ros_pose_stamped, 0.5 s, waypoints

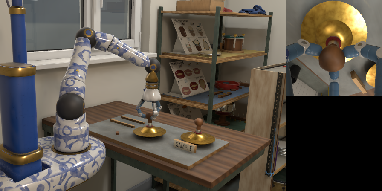R 463 -87 970, -1 0 -100, 47 -88 0, 35, tips 0 -30 133, 21 12 132, -20 11 132. Base. Camera -712 -1019 1433, 75 62 -23, 65 -76 3
pose: {position: {x: 0.4628, y: -0.0865, z: 0.9696}, orientation: {x: 0.971, y: 0.241, z: -0.006, w: 0.001}}
gripper: {position: 0.0350}
thumb: {thumb_x: 0.0000, thumb_y: -0.0300, thumb_z: 0.1327}
index: {index_x: 0.0206, index_y: 0.0118, index_z: 0.1320}
middle: {middle_x: -0.0198, middle_y: 0.0112, middle_z: 0.1319}
base: {forward: 0.0000, left: 0.0000, turn_left: 0.000}

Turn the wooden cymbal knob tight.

pose: {position: {x: 0.4599, y: -0.0864, z: 0.9692}, orientation: {x: 0.946, y: -0.325, z: -0.005, w: 0.002}}
gripper: {position: 0.0202}
thumb: {thumb_x: 0.0000, thumb_y: -0.0251, thumb_z: 0.1306}
index: {index_x: 0.0119, index_y: 0.0074, index_z: 0.1271}
middle: {middle_x: -0.0115, middle_y: 0.0067, middle_z: 0.1273}
